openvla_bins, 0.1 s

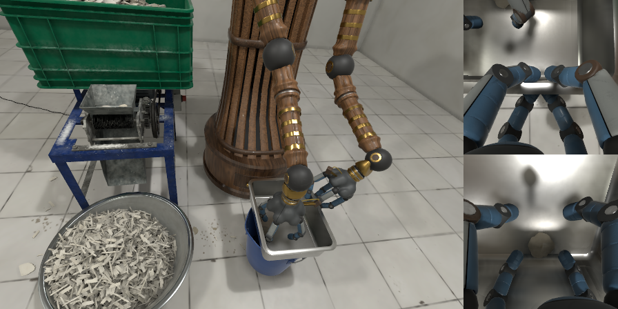R 176 275 883, -8 73 68, -61 50 -61, 89, tips 0 -54 178, 54 0 179, 0 54 179, -54 0 179. L 326 186 942, -67 59 45, -61 -78 12, 16, tips 0 21 178, 16 2 178, -2 -15 178, -15 -3 177. Camera 1088, 10 -73 -68

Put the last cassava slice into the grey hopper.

127 130 128 128 128 128 116 128 128 128 128 128 128 128 128 128 128 128 128 128 128 128 128 128 128 2 128 128 128 128 128 128 128 128 128 128 128 128
